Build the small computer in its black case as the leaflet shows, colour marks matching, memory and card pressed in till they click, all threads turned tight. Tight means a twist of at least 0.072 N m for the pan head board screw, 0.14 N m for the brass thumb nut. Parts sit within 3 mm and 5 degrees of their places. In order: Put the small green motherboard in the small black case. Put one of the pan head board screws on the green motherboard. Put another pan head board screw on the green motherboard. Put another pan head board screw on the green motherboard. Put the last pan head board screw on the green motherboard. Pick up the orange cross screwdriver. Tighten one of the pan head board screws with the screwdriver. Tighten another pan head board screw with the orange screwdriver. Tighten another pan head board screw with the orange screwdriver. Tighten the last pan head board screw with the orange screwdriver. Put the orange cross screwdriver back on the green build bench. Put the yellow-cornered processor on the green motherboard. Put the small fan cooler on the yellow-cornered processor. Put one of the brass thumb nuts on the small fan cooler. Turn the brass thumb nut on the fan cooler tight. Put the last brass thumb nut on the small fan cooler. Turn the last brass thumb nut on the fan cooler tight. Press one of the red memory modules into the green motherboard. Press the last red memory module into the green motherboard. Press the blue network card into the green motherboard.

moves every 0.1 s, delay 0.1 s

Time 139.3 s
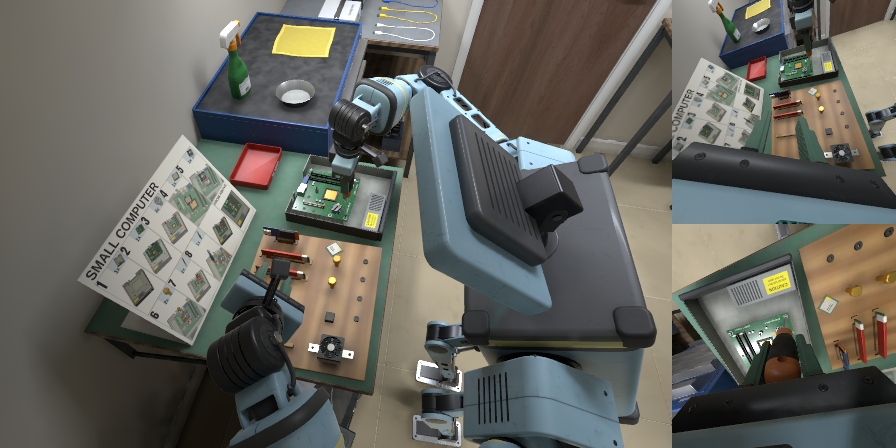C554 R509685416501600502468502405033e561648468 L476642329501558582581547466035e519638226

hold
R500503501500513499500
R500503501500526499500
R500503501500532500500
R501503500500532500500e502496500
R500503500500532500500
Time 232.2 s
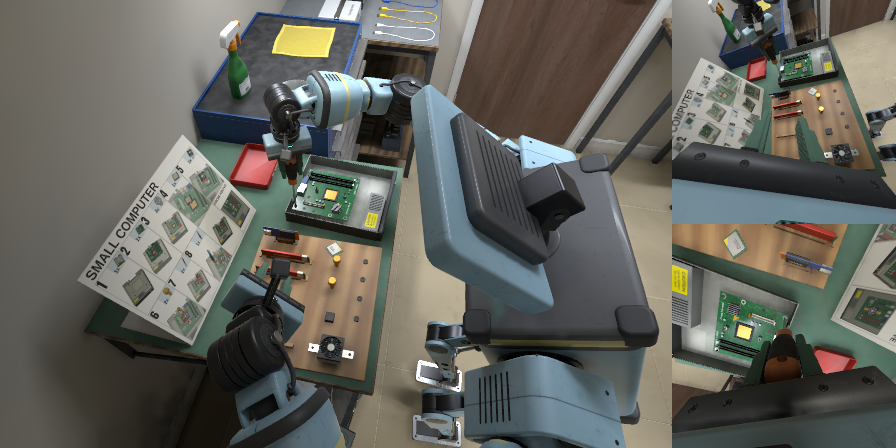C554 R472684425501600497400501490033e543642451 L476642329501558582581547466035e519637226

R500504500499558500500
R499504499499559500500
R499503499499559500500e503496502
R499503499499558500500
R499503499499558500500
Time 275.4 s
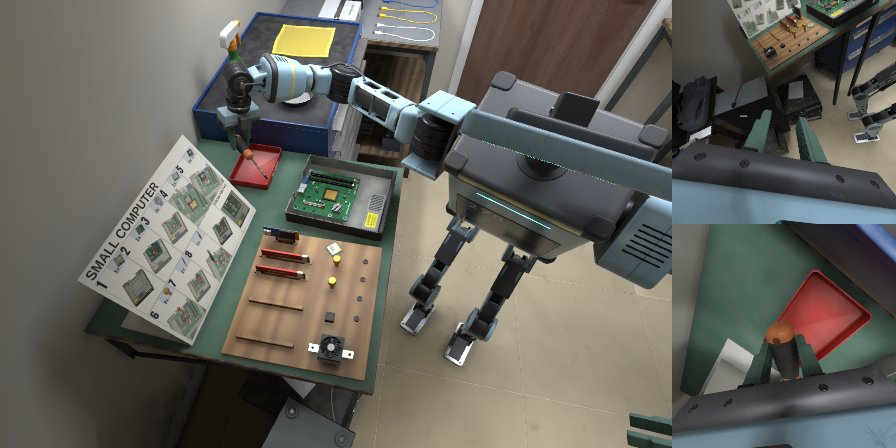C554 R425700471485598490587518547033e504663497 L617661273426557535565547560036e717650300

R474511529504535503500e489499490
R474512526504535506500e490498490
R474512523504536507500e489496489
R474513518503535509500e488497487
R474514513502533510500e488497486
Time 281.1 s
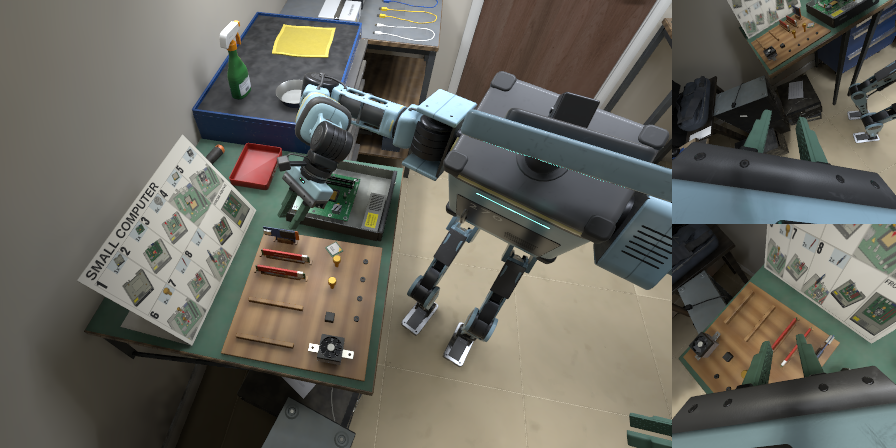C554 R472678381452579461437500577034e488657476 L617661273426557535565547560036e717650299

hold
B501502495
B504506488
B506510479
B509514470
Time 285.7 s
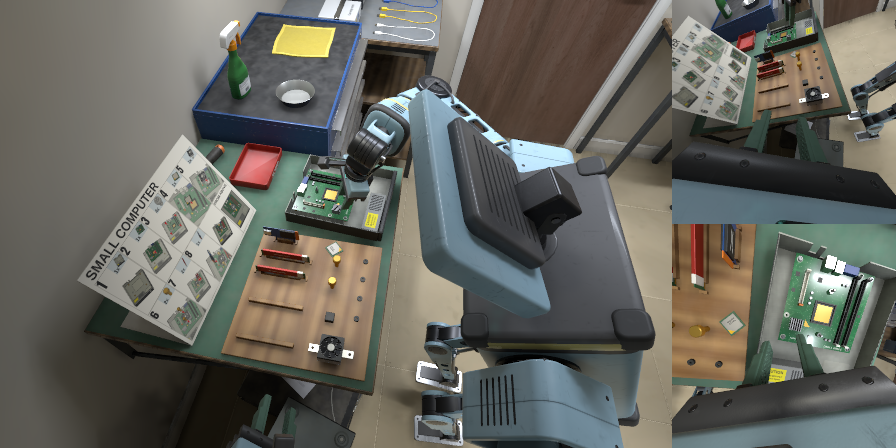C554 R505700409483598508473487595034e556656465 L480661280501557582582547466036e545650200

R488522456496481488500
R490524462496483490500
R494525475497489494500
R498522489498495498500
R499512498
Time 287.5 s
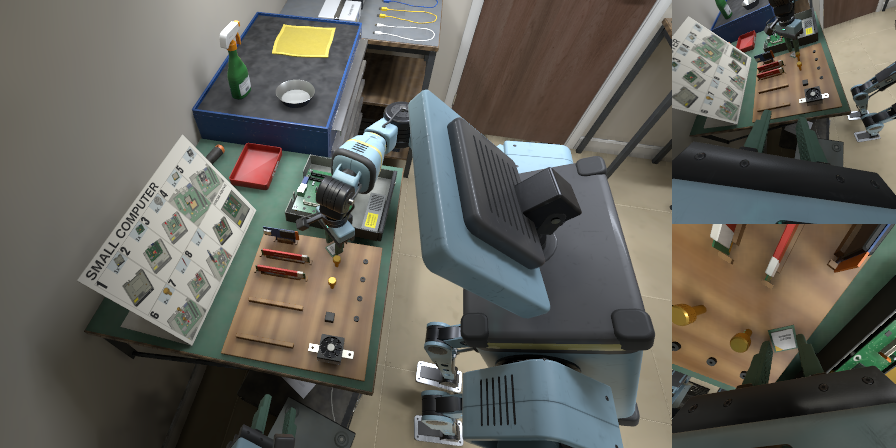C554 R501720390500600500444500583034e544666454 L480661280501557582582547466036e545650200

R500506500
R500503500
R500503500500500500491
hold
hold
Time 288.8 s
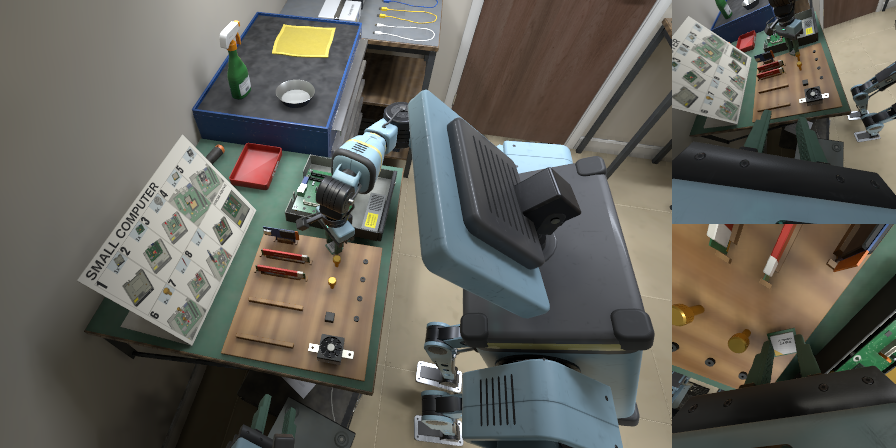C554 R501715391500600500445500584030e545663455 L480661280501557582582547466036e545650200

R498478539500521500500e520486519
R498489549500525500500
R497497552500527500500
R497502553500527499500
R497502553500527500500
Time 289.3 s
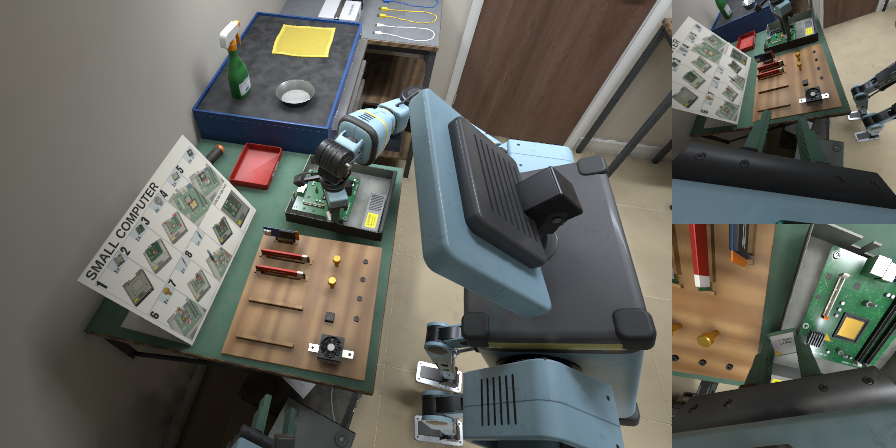C554 R499707414500600500485500599030e558660466 L480661280501557582582547466036e545650200

R497505551500527500500
R497509546500524500500
R498515530500515500500
R499518513501507500500
R500512503
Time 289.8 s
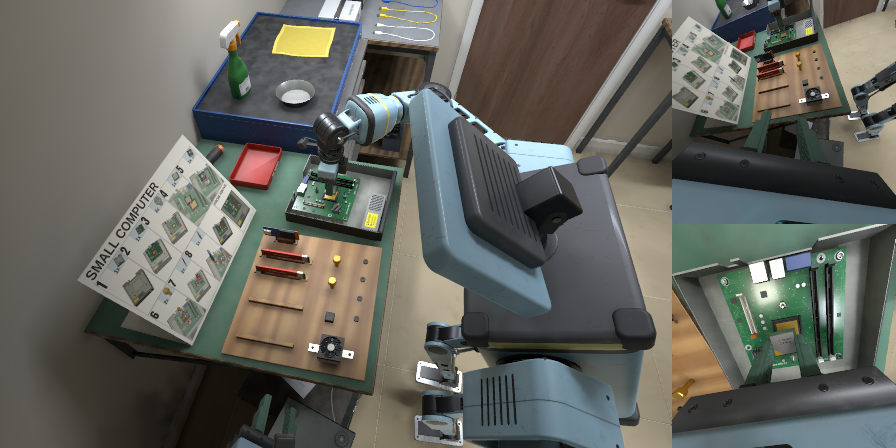C554 R498713436500600500524500597030e566663471 L480661280501557582582547466036e545650200

hold
R500500500
hold
hold
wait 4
R501502500
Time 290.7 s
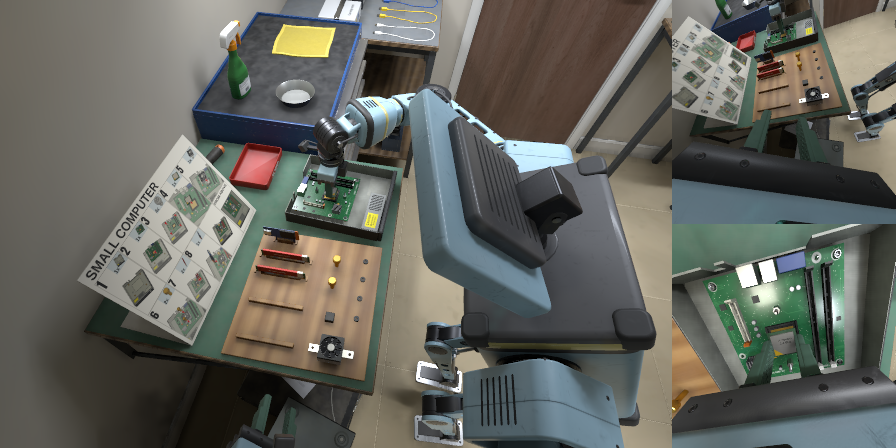C554 R498715437500600500525499597030e566663471 L480661280501557582582547466036e545650200

R501505500
R501505500
R500504500
R500504500
R500504500e501498501
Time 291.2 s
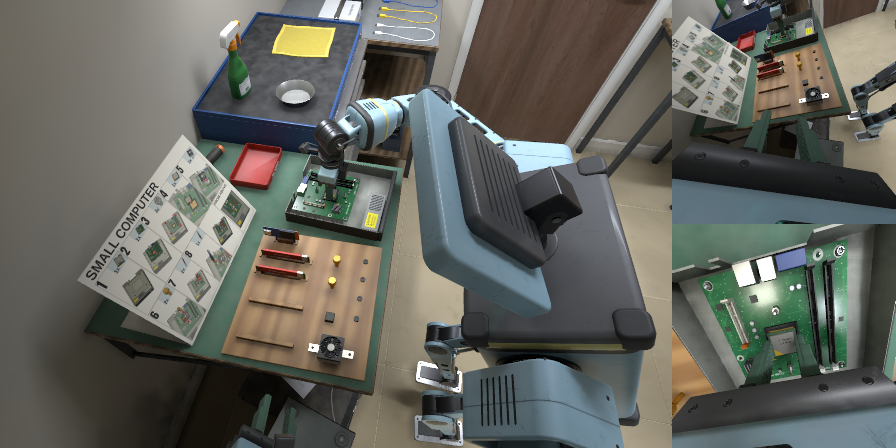C554 R498717437500600500525499597030e567664471 L480661280501557582582547466036e545650200

R500503500
R500502500
R500502500
hold
hold
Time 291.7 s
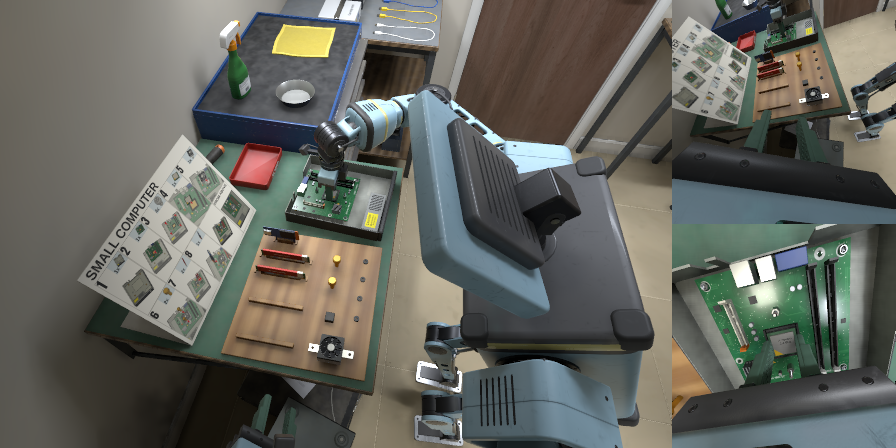C554 R498718437500600500525500597030e567664471 L480661280501557582582547466036e545650200

hold
R500501500500500500510
R500501500500500500506
hold
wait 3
R500496500
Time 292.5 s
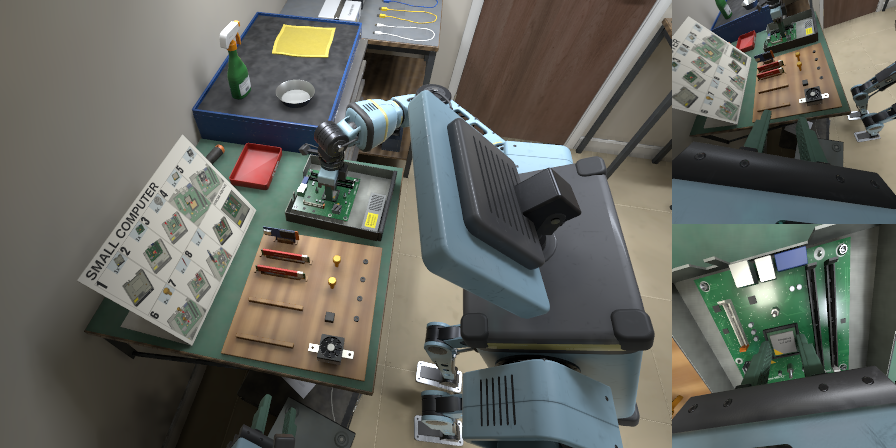C554 R498718437500600500525500597036e567664471 L480661280501557582582547466036e545650200

R500490498
R500481492500500502500
R500476483500500504505
R500482468501500507500
R500492454502499509503
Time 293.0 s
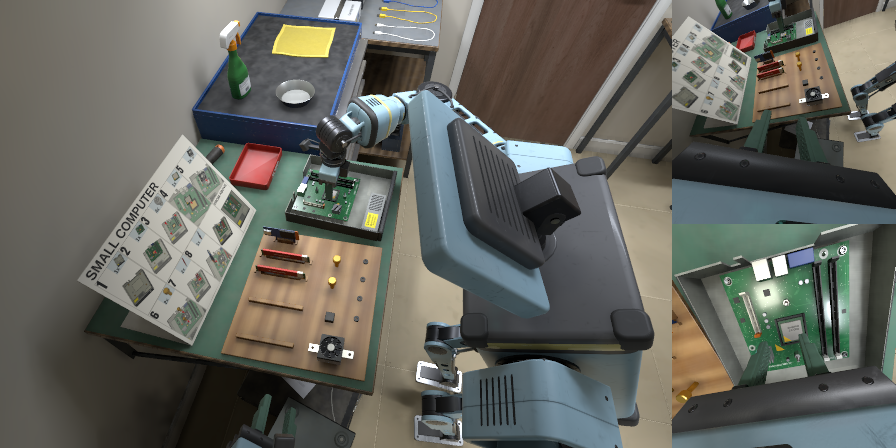C554 R498709429494600501525501597041e565661471 L480661280501557582582547466036e545650200

R499497448502499510500
R500497448502499510504e480498488
R500497448502499510500e477496485
R500497449502499510503e474497481
R500498448502499510500e471499477
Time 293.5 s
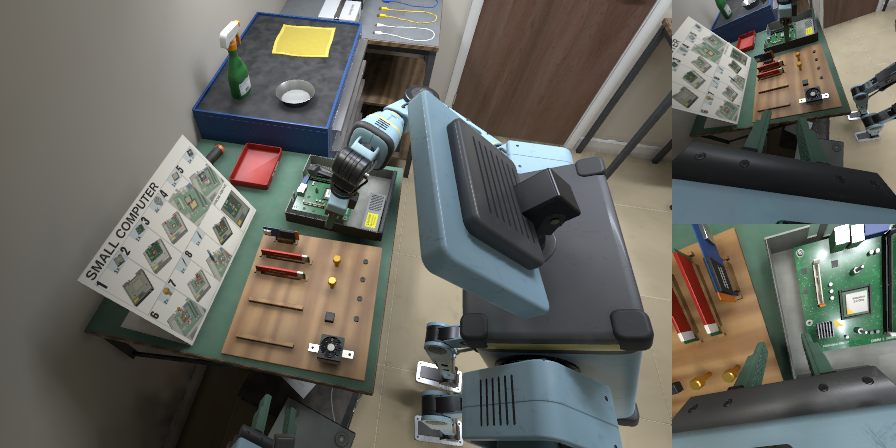C554 R498708401475597505523501597051e553660463 L480661280501557582582547466036e545650200

R500498448502499510504e470499474
R500497448502499510500e468499468
R500496448502499510503e468498464
R501497449502499510500e469497459
R500496449502499511503e471496456
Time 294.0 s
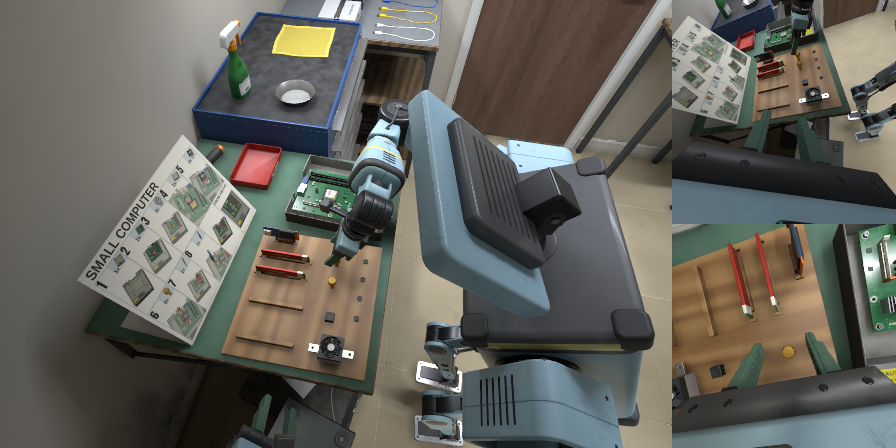C554 R499706372457590508521501598058e536659444 L480661280501557582582547466036e545650200

R500497448502499511500e473497452
R500497448502499510504e476497449
R501496449502499510500
R501496448502499510503e484492445
R501496448502499510500e490478440
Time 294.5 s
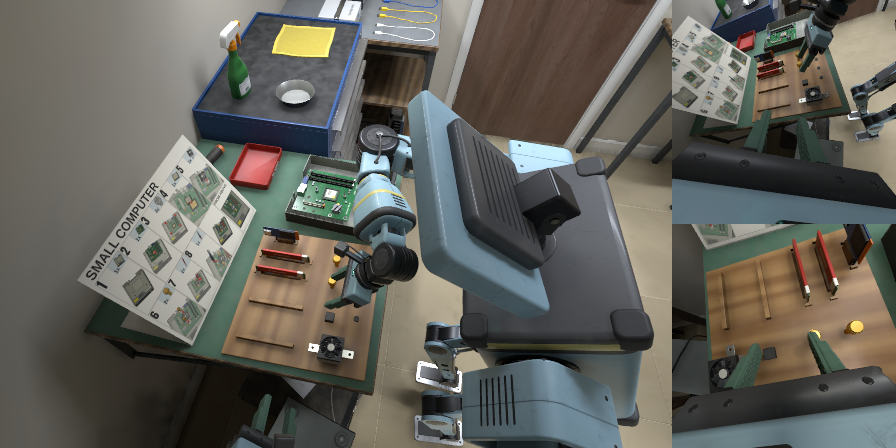C554 R499704344440579511519501598068e524656415 L480661280501557582582547466036e545651200

R501497449503499510504e495475439
R501499450503499510500e499487441
R501504455502499509500e501502449
R500510470501499506500e501514467
R500517487
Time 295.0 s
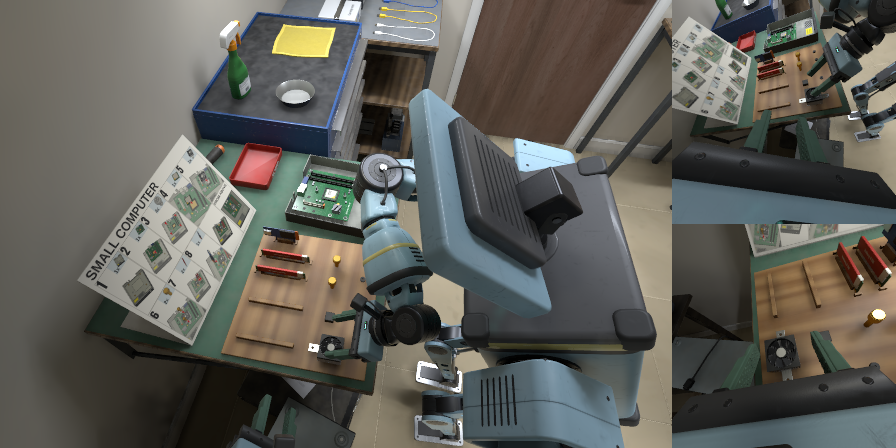C554 R500706320427567513518499598072e524653386 L480662280501557582582546466036e545651200

R500511497
hold
hold
hold
hold
hold
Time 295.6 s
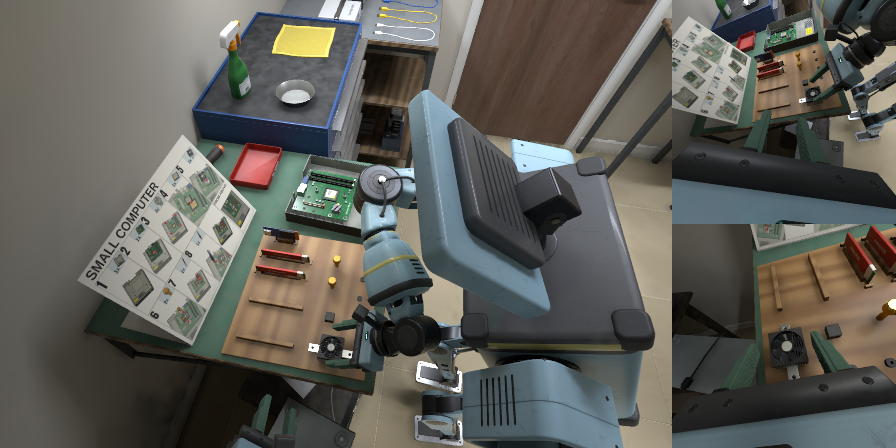C554 R500708319427567513517500599072e524655385 L480661280501557582582547466036e545650200

hold
R500500500500500501500
hold
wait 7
R494506501500500500494
R490512503
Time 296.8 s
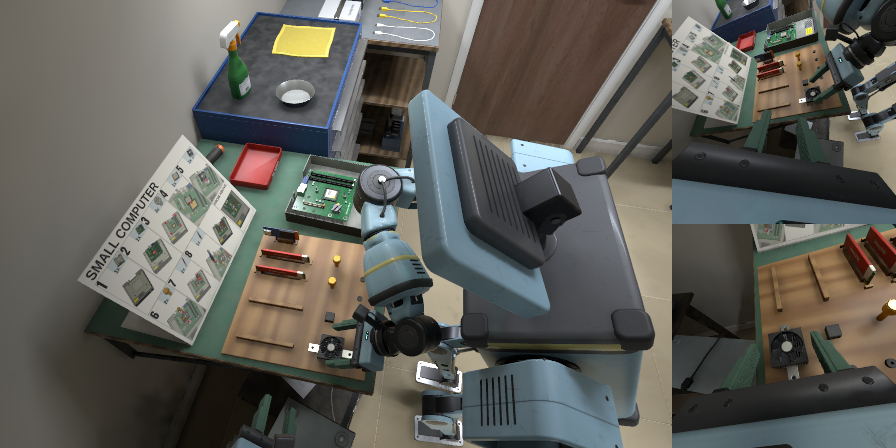C554 R500709319426567513517500599072e524655386 L480661280501557582582547466036e545650200

R492515503
R498516501
R500514499
R500511500
R500507500
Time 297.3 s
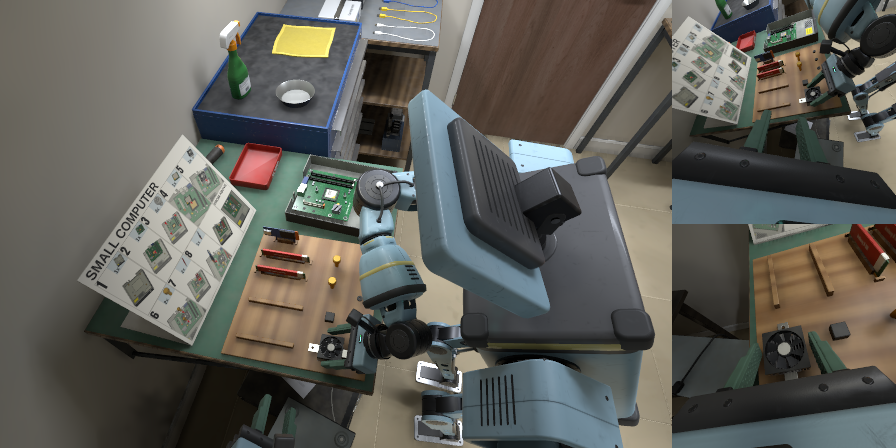C554 R497716320427567513517500599066e523660386 L480661280501557582582547466036e545650200

R500505500
hold
hold
R501500500500500500481
hold
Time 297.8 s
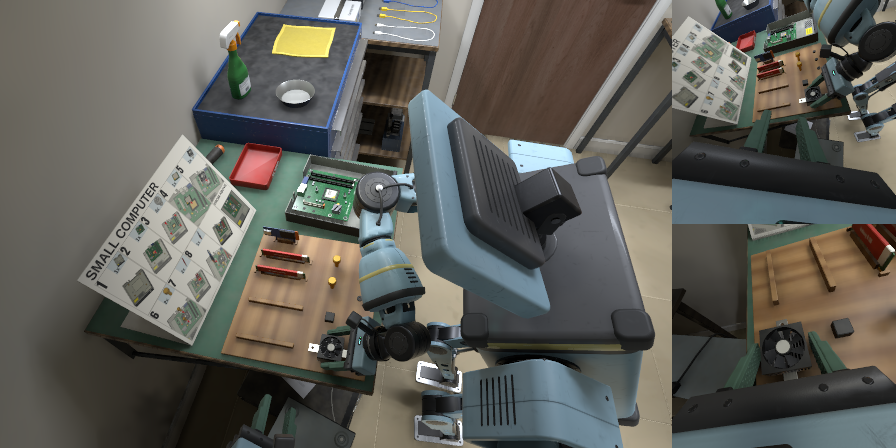C554 R497718320426567513517500599065e523660385 L480661280501557582582547466036e545650200

R500500500
hold
hold
R500500500500500499492
hold
hold
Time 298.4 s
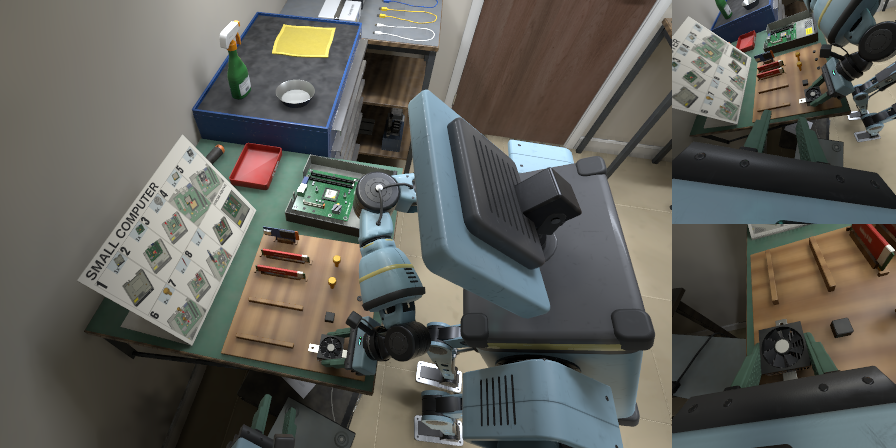C554 R497718320427567513517500598054e523660386 L480661280501557582582547466036e545650200

R500495500
R500489501
R500479506
R500473515
R499478531500501501500
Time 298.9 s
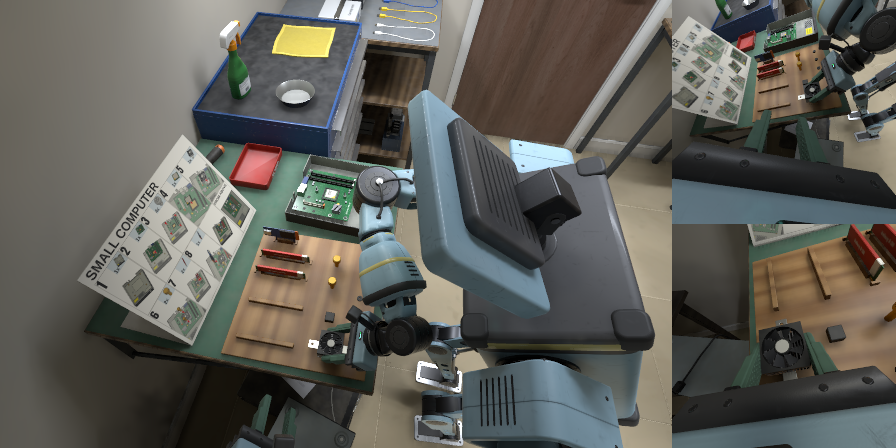C554 R497710323427567513517500599054e523656390 L480661280501557582582547466036e545650200

R499488545e500488542
R499495552500501500500e503489548
R500497553
R500497553500501500500
R500497553500502500500
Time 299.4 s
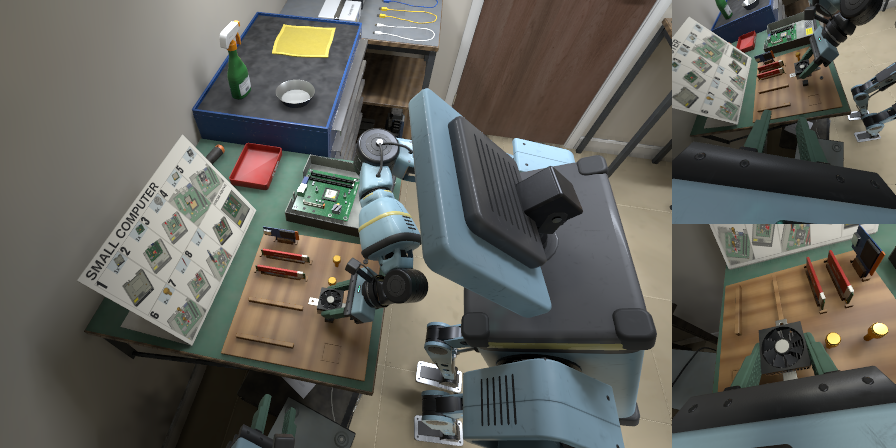C554 R497707350427567513518500598054e525651416 L480661280501557582582547466036e545650200

R500497553e518493552
R500497552e522492550 Le500502500
R499497552501501500500e526493551
R499497553501502500500e530497550
R493495552e534495546
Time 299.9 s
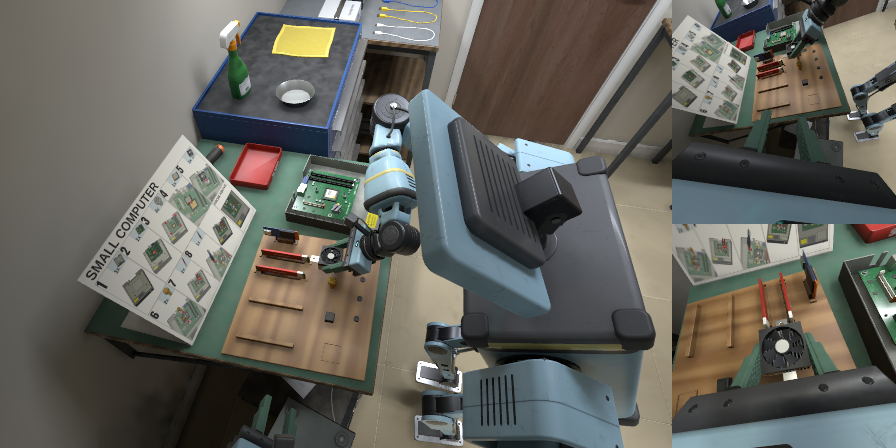C554 R496705378427567515521500598054e538648444 L480661280501557582582547467036e545650200

R490499551
R490496551500501500500
R493497552500502500500e542502537
R497497552e545501534
R501497552e548502530
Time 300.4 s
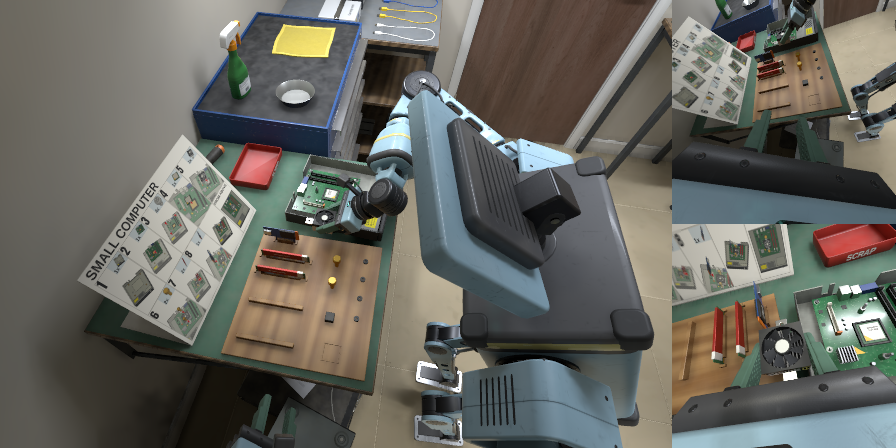C554 R491704407428567517523500597054e560649467 L480661280501557582582547466036e545650200

R505496552501501500500
R508496552501502500500
R509499550
R508503545e546508514
R505511530500501500500
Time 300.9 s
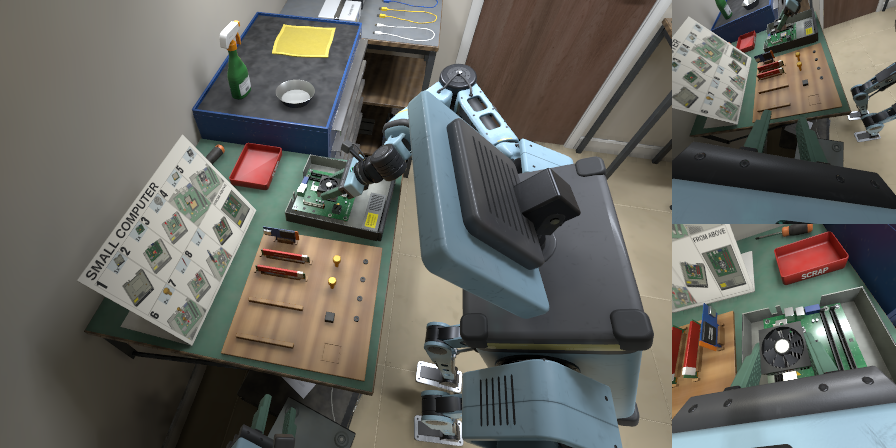C554 R495704434428567518524500597054e587653479 L480661280501557582582547466036e545651200

R501515513
R500513503
hold
hold
hold
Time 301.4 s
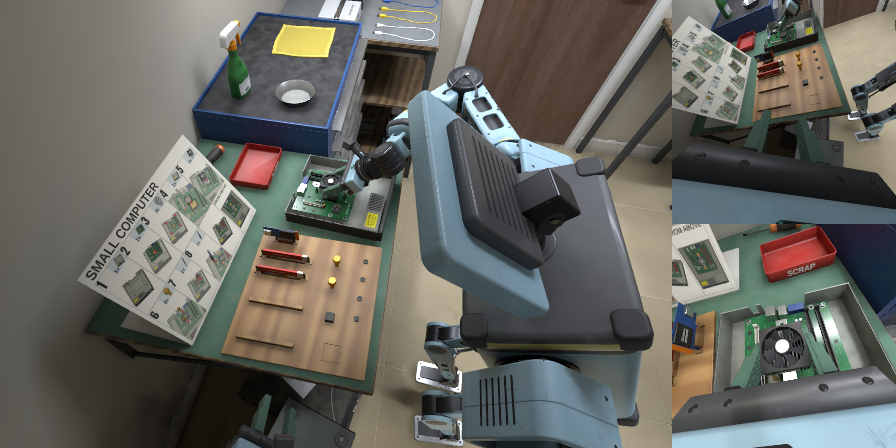C554 R495708437428567519525500597054e589655479 L480661280501557582582547466036e545650200

hold
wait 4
R500502501
R500504501
R500505501
R500505500
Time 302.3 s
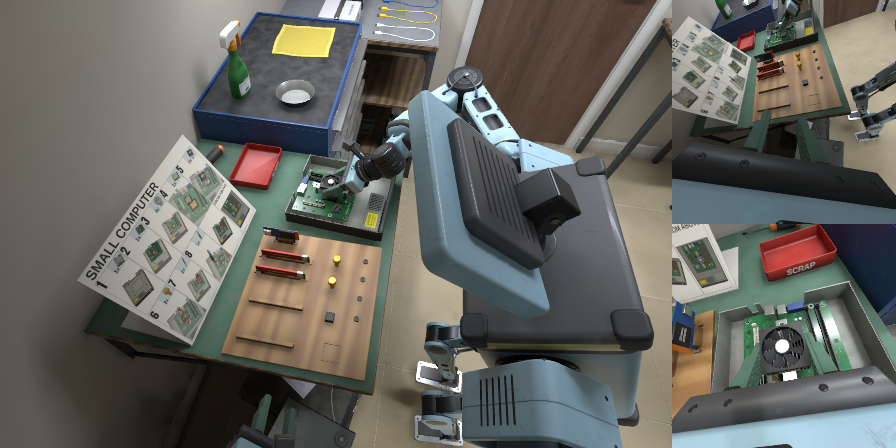C554 R495710438428567519525500597054e589656479 L480661280501557582582547466036e545650200

R500505500
R500505500
R500506500
R500507500
R500506500
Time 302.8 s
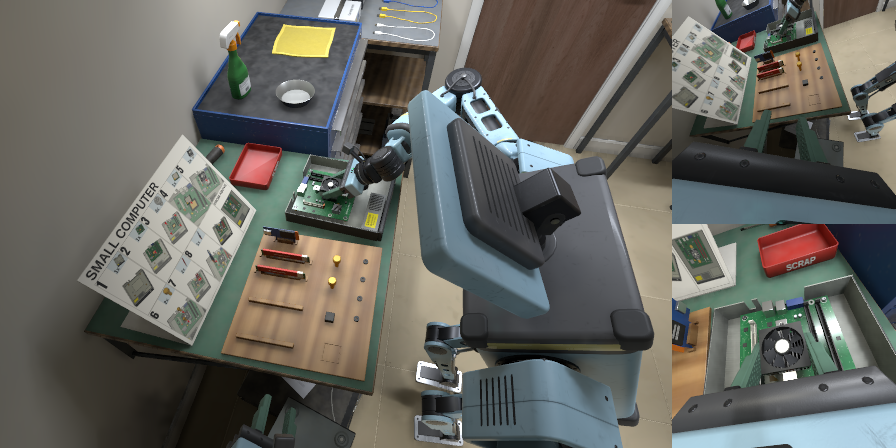C554 R495713437428567519525500597054e588657479 L480661280501557582582547466036e545650200

R500504500
R500503500
hold
hold
R500500500
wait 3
R500500500500500500510
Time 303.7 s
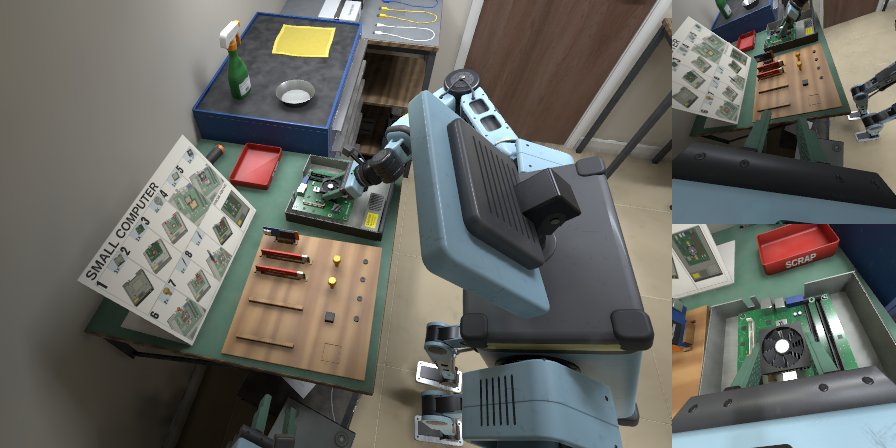C554 R495714438428567519525500597054e588657479 L480661280501557582582547466036e545650200

hold
hold
hold
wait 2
R500490500
R501479499500499500500
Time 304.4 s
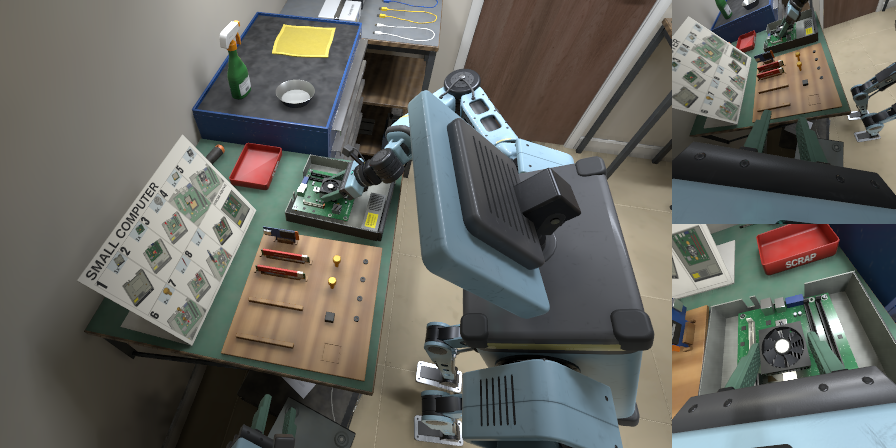C554 R495714438428567519525499597064e588657479 L480661280501557582582547466036e545650200

R501470494503496497500
R501467486507492493495
R500477471514483487500e474477491
R501491458519475482495e460470484
R501500452521471480500
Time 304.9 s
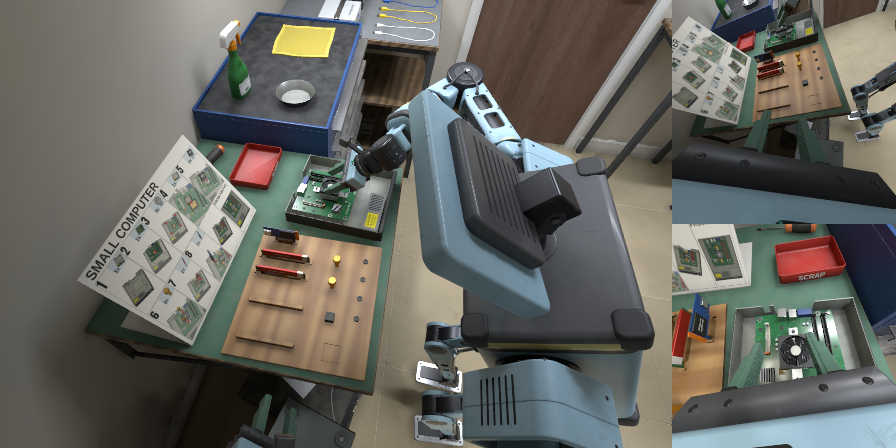C554 R496700428435574516505483598054e579647476 L480661280501557582582547466036e545650200

R502503452520469479496
R502503452517467480500
R502502452515466480496e460476468
R502502452514465481500e463479467
R502502452512463482495e465485465
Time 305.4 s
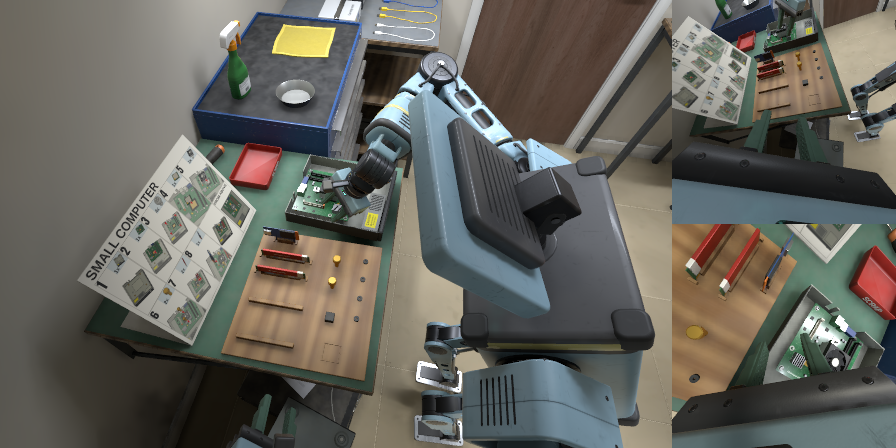C554 R497701402458590511439463570046e556634459 L480661280501557582582547466036e545650200

R503503452509463482500
R503502452507462483496
R503502452505461483500
R503502453503461484495
R502505454501462485500
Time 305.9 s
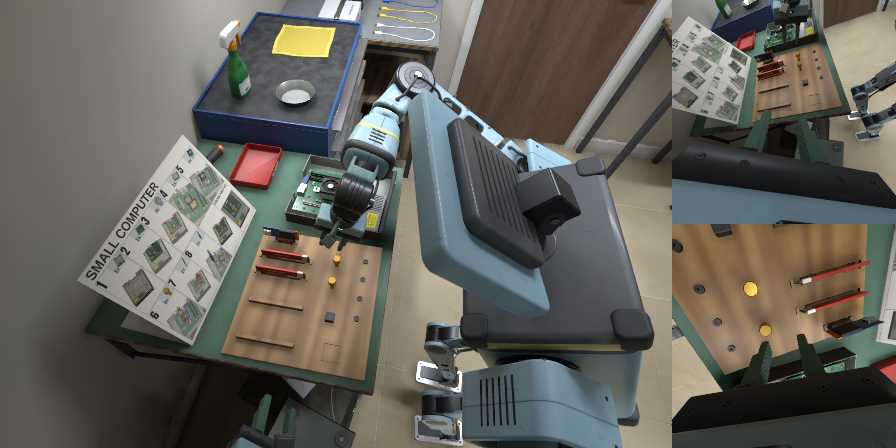C554 R499702376484599504401484505032e539633440 L480661280501557582582547466036e545650200

R502508458500466487500
R502514473499477492500e485511478
R501517489499489497500
R500512498
hold
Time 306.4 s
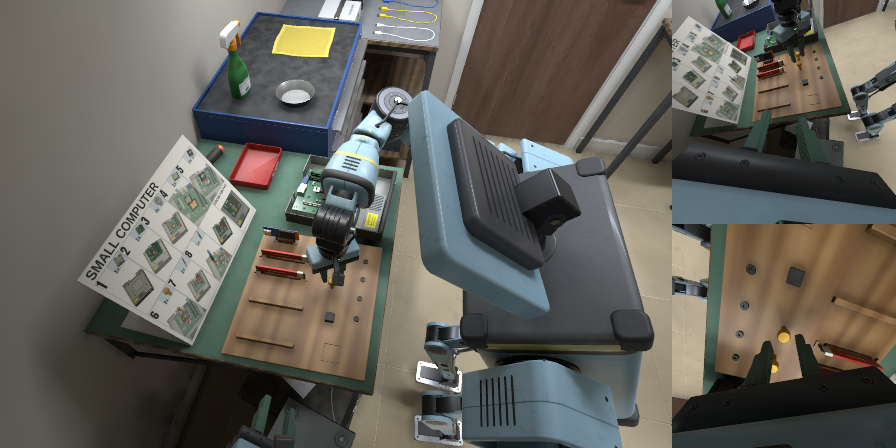C554 R500708361500600500407500463032e532639429 L480661280501557582582547466036e545650200

hold
hold
hold
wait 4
R500505501500500500496
R500510502
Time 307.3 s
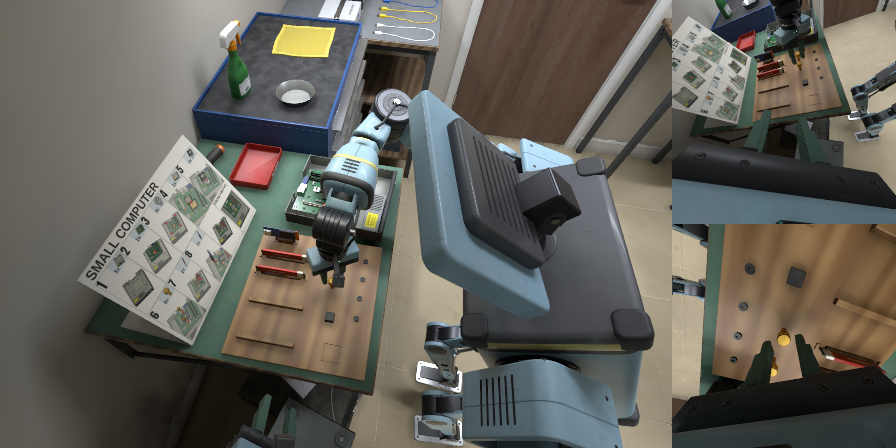C554 R500709361500600500407500463032e532639430 L480661280501557582582547466036e545650200

R500512502
R500511501
R500508500
R500505499
hold
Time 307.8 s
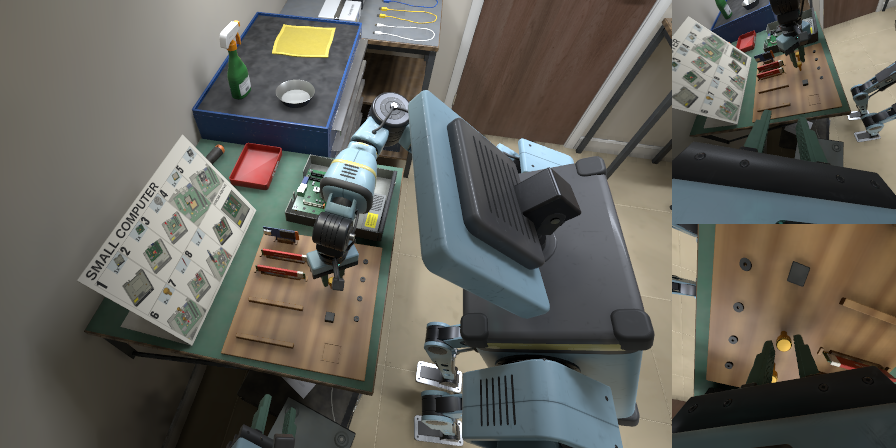C554 R500714361500600500407500463028e531642430 L480661280501557582582547466036e545650200

hold
R500500500500500500472
hold
hold
hold
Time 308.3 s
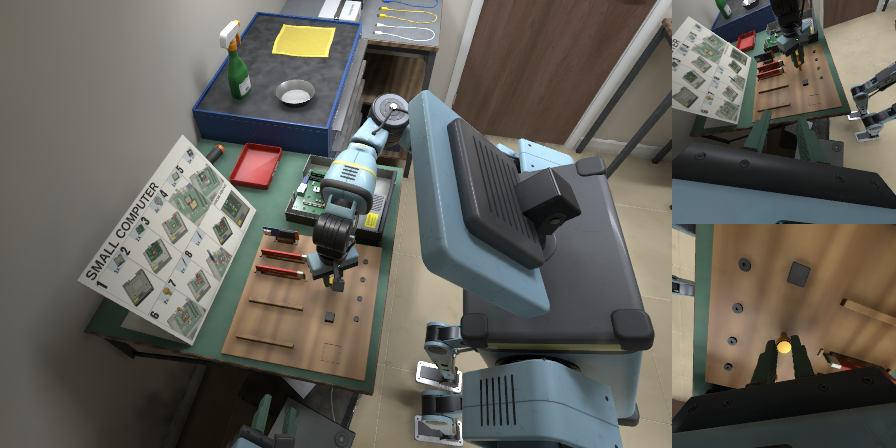C554 R500714361500600500407500463019e531642430 L480661280501557582582547466036e545650200

hold
hold
R500490500
R501480502500499500500
R501473510500495500500
R503473522500490500500
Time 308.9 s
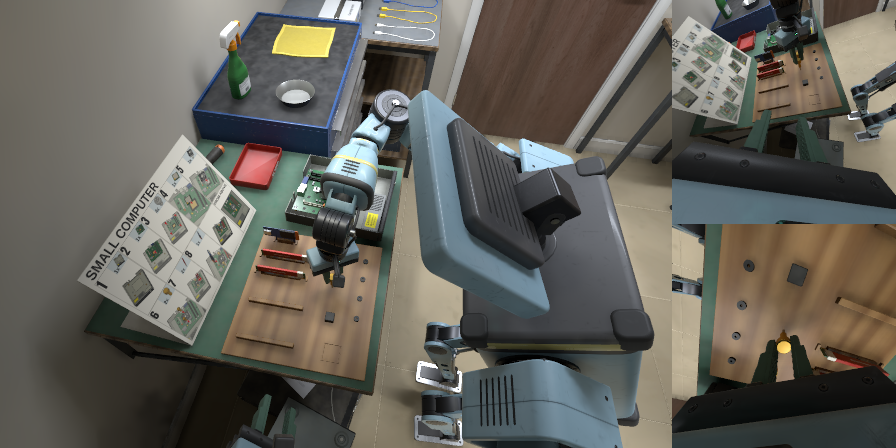C554 R500707363500600500408500460019e533639432 L480661280501557582582547466036e545650200

R504481535500482500500
R506491546500477499500e522499535
R507495551501475499500
R506495551501474500500
R506495552501473500500
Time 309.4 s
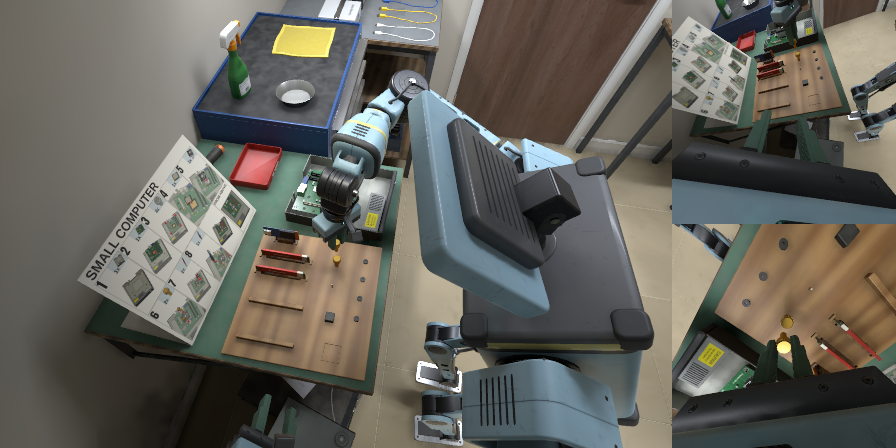C554 R503701387500600500432500426019e545639451 L480661280501557582582547466036e545650200

R506496551501474500500
R506496551501474500500e532507530
R506496551500474500500e533506527
R506495551500474500500e532506523
R506496551501474500500e531506520
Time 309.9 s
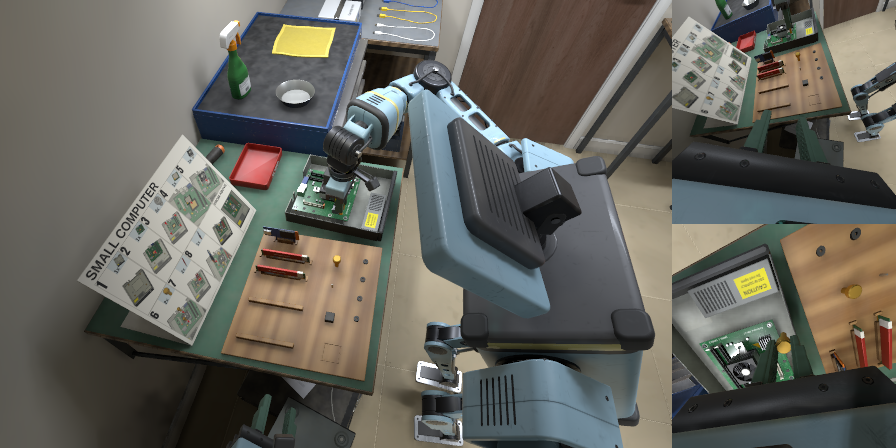C554 R506698415500600499475499403019e563643467 L480661280501557582582547466036e545650200

R506499549501475500500
R506503544501477500500
R504511530501484500500
R501515513501493500500
R500512503
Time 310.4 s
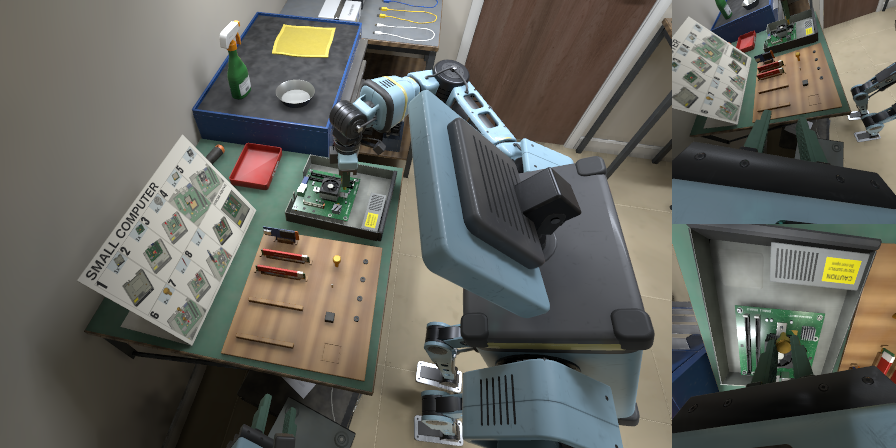C554 R508702434500600500508500400019e574648474 L480661280501557582582547466036e545650200

R500504500
R500500500500500500500
hold
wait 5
R501502500
R502504500
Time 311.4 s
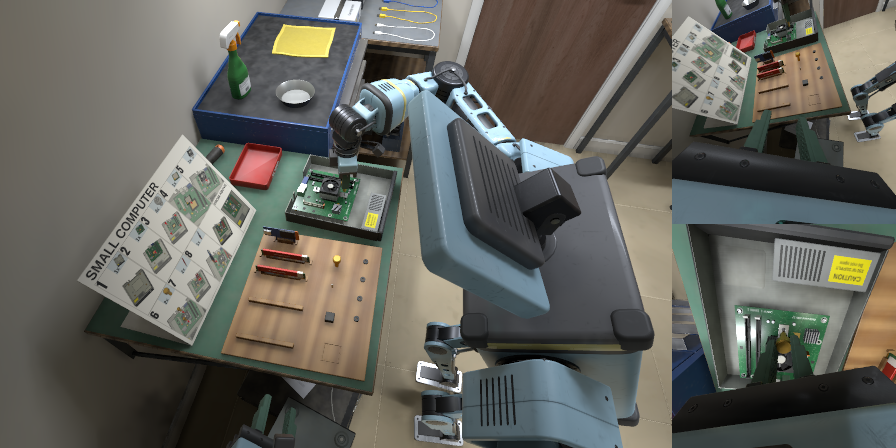C554 R508703434500600500509500400019e574649474 L480661280501557582582547466036e545650200

R501504500
R500503500
R500504500
R500505500
R500505500
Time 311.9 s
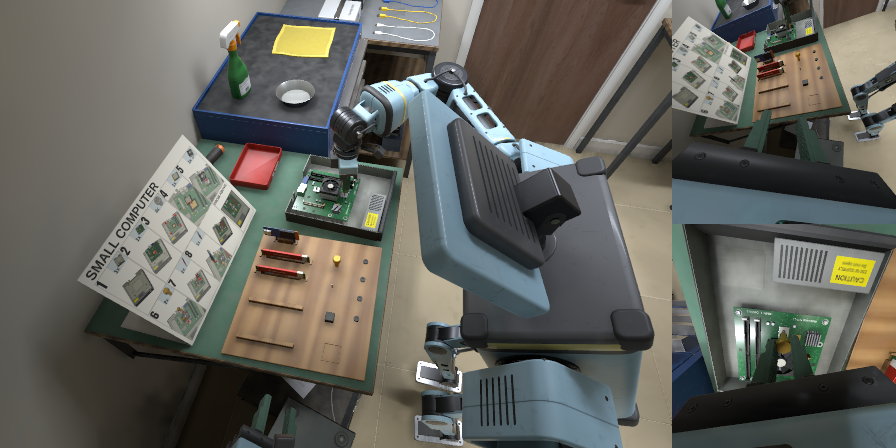C554 R508705434500600500509500400019e574650474 L480661280501557582582547466036e545650200

R500505500
R500505500
R500503500
hold
hold
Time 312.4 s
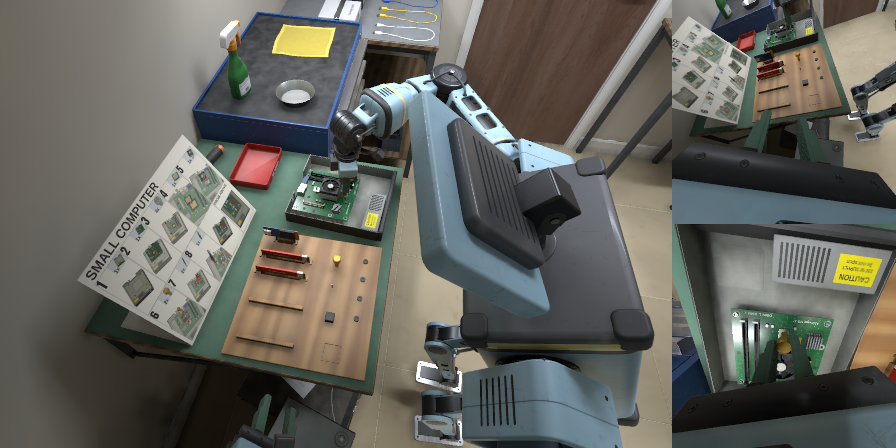C554 R508707434500600500509500400019e574650474 L480661280501557582582547466036e545650200

R500501500500524500500e501497500
R500501500499548500500
R500501500499557500500
R500501500499558500500e501498500
R500501500499558500500
